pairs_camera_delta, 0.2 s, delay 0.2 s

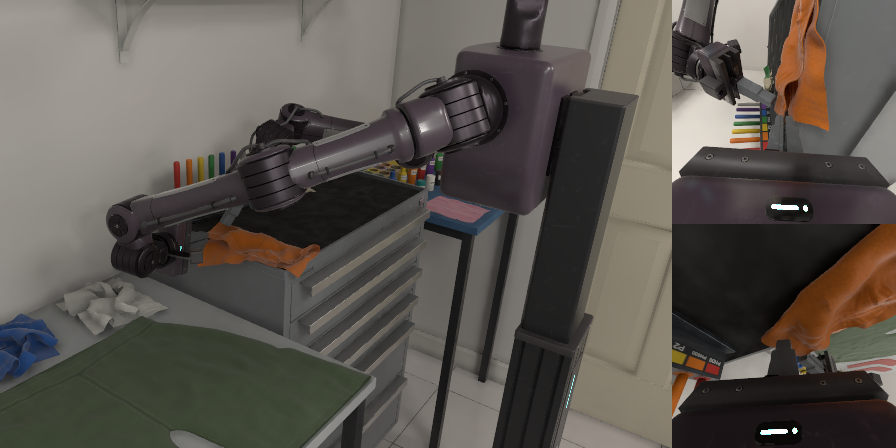R -241 -9 1357, -51 86 5, 53 36 -77, 0. L -285 30 1297, 37 -14 92, -14 97 20, 2. Base. Camera 1545, 7 -92 -39

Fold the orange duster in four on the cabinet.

R: position x=-3 y=+28 z=+10 rotation rx=+0.1 ry=-0.4 rz=+0.2 | L: position x=+0 y=+0 z=+0 grip=-2 | base forward=+0 left=+0 turn_left=+0.0
